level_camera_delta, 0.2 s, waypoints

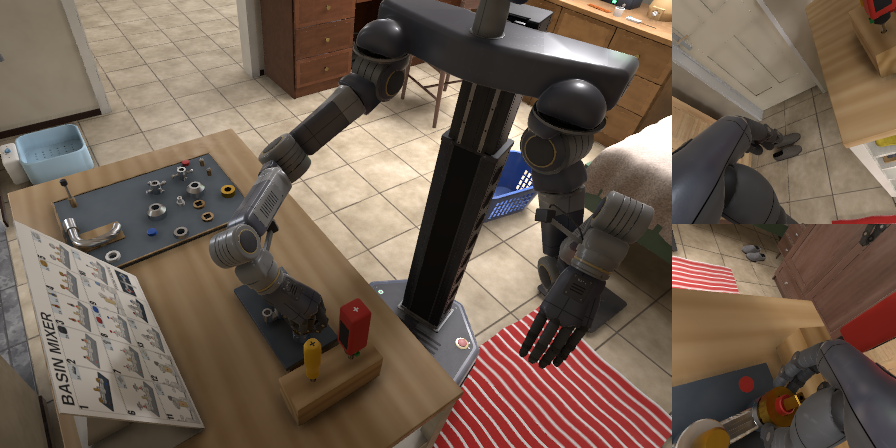R -36 782 518, 1 100 0, 97 -1 -24, 35, tips 16 20 125, 24 70 125, 6 70 126, -10 40 66, -22 39 59. L 393 677 441, 0 100 0, 62 0 78, 96, tips 15 12 123, 21 -106 124, 4 -106 125, -13 -107 122, -28 -104 102. Base. Camera 1693, 3 70 72, 100 -4 0

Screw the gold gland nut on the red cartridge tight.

R500500500500500500485t499505498i500499500m500497499r500500500l501500500 L500500500500500499500 B500500500
